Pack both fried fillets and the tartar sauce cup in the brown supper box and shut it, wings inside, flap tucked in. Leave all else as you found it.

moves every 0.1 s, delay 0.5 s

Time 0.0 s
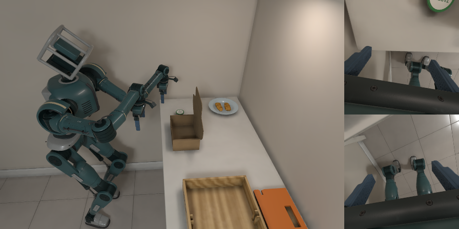C537 R457710510500600500486500401110e428665441 L488728602500600500486500401110e439704554

hold
R500497500 L500497500
R500491500e500491500 L500491500e500491500
R500483500e500482500 L500482500e500482500
R500477500e500477500 L500476500e500477500
R500474500e500476500 L500474500e501476501
R500475500e500477500 L500476500e501477500
R500479500e500480500 L500480500e500480500
R500483500e500482500 L500483500e499481500
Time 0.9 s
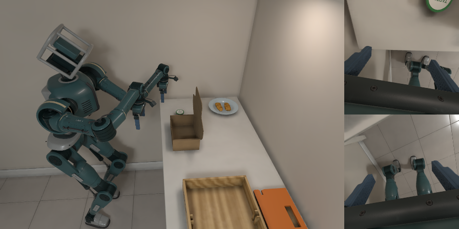C537 R457706510500600500486500401110e428661441 L488724602500600500486500401110e439700554

R500488500e500484499 L500487500e498484499
hold
hold
hold
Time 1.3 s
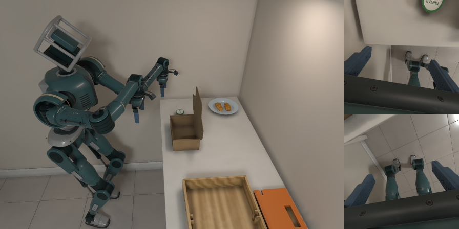C537 R457696510500600500486500401110e428653441 L487714602500600500486500401110e439692554

hold
hold
R500499500 B500500499
B498498494
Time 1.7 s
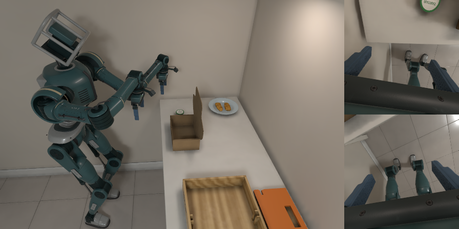C537 R457692510500600500486500401110e428647441 L487710602500600500486500401110e439686554

B495496485
B493494476
B490492467
B487489458
B484487451
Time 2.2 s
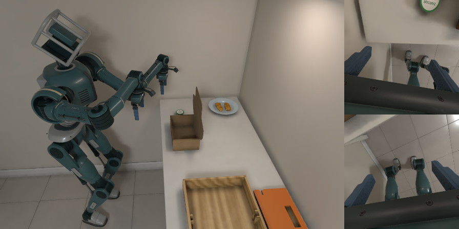C537 R457692510500600500485500401110e427647441 L488710602500600500485500401110e439686553

B482486444
B480485437
B479484432
B477482428
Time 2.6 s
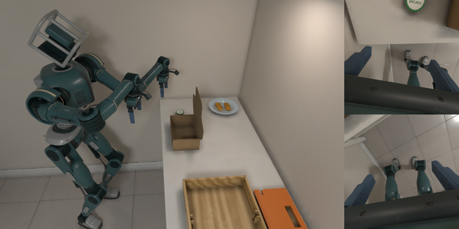C537 R452692501500600500479500402110e418647435 L489710591500600499479500402110e437686546

B476481424
B475481421
B475481420
B475481420
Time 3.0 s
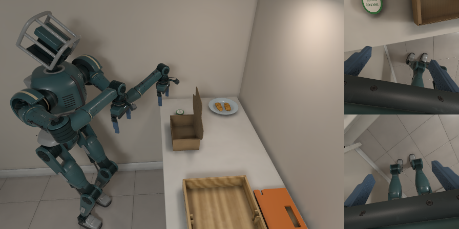C537 R436692481500600500463500407110e391647421 L488710563500600500463500407110e429686527

B474481420
B475481422
B476482425
B478483429
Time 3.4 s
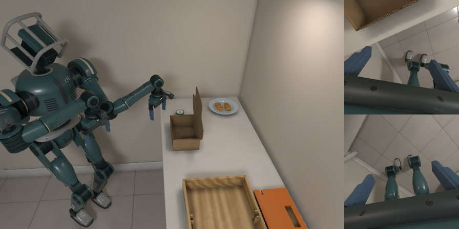C537 R409692458500600500442500418110e353647409 L479710525500600500442500418110e413686504

B479484434
B481485440
B483487447
B486489454
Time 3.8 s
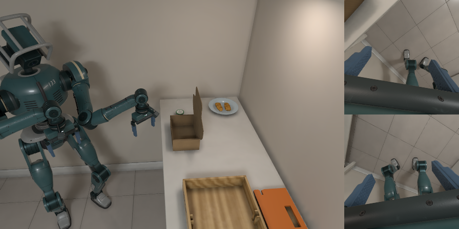C537 R372692439500600500423500437110e300647409 L457710486500600500423500437110e386686481

B489491462
B491493471
B494494479
B497497489
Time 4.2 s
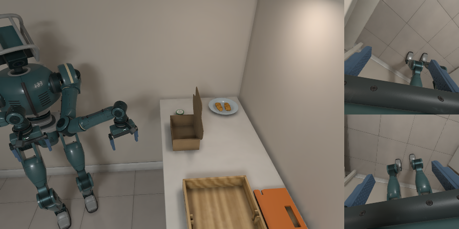C537 R347692433500600500413500451110e274647414 L438710464500600500413500451110e370686474

hold
B501503500
B502505500
B502508500
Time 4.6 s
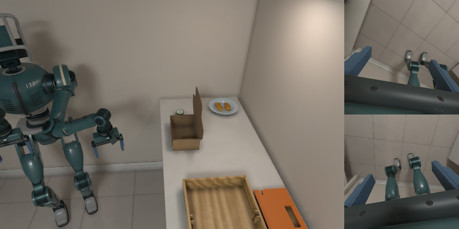C537 R328692431500600500407500463110e253647422 L422710450500600500407500463110e355686468

B503511500
B504515500
B505518500
B506520500
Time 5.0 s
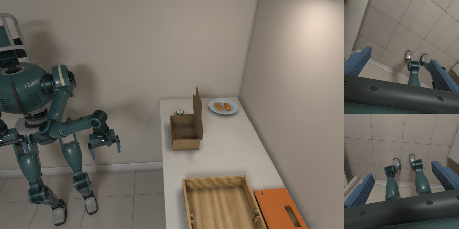C537 R326692431500600500407500464110e252647422 L421710449500600500407500464110e355686468

B506522500
B507525500
B508527499
B509529499
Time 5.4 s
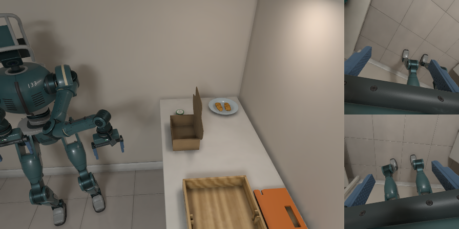C537 R331692432500600500407500464110e257647423 L426710450500600500407500464110e360686468

B509531500
B509533500
B509535500
B510536500
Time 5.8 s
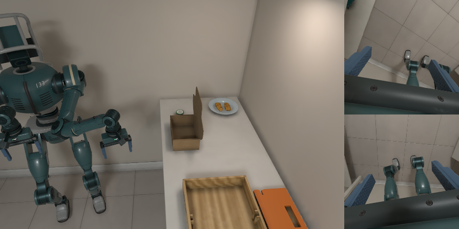C537 R343692433500600500407500464110e270647424 L438710451500600500407500464110e373686470

B511537500
B511537500
B511538500
B511539500
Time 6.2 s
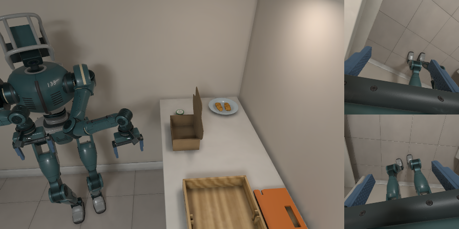C537 R355692434500600500407500464110e281647425 L450710452500600500407500464110e384686471

B511539500
B511540500
B511539500
B511538500
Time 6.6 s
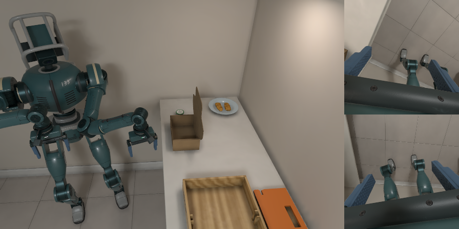C537 R372692435500600500407500464110e298647427 L467710453500600500407500464110e401686472

B511538500
B511537500
B511536500
B510534500
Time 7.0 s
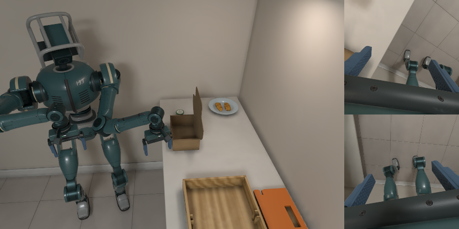C537 R390692437500600500407500464110e315647429 L485710455500600500407500464110e419686474

B509532500
B509531500
B508529500
B508527500
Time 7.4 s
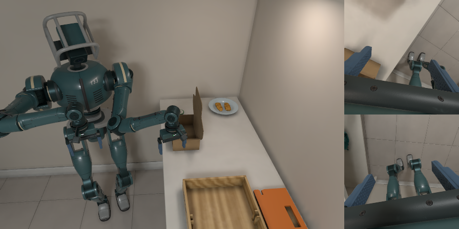C537 R409692439500600500407500464110e337647430 L504710457500600500407500464110e440686476

B507524500
B506522500
B505520500
B505517499
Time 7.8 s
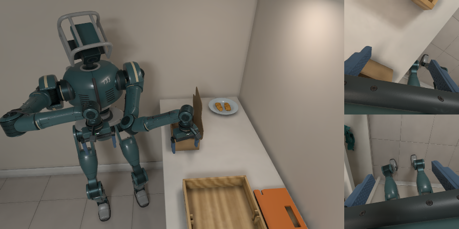C537 R424692440500600500407500464110e351647432 L519710458500600500407500464110e454686477

B504514499
B503511500
B503508501
B502505500
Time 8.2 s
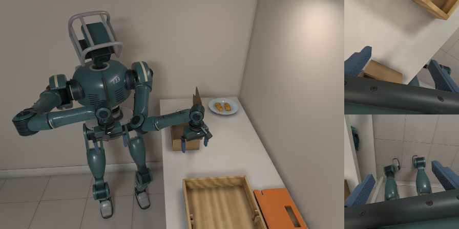C537 R434692441500600500407500464110e361647433 L530710459500600500407500464110e465686478

hold
hold
hold
hold
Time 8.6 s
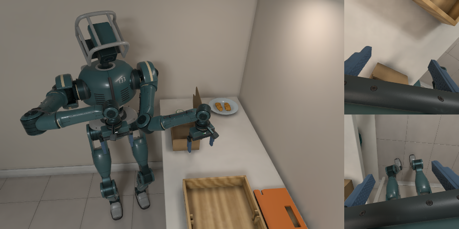C537 R440692442500600500407500464110e366647433 L535710460500600500407500464110e469686479

hold
L517494499500502494460
L534487498500503487460
L543482498500504484460
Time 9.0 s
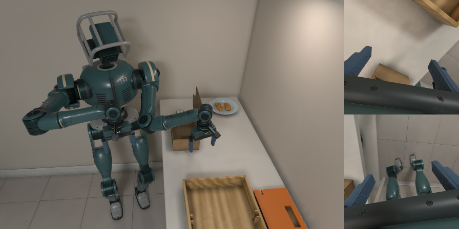C537 R441692442500600500407500464110e367647433 L536710460500600500407500464110e470686479

L545478498500504482460
L546474498500505481465
L545472497501505481500
L544469497501505481500
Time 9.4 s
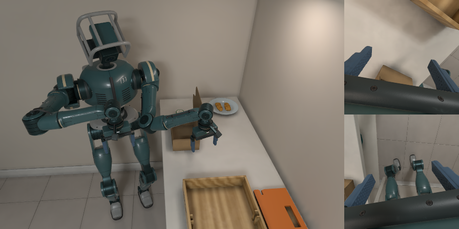C537 R441692442500600500407500464110e367647433 L541708459506600499406506466104e472686479

L543466497501505481500
L540463498502505481500
L538462498502505482500e517491502
L536459497502505482500e516490502
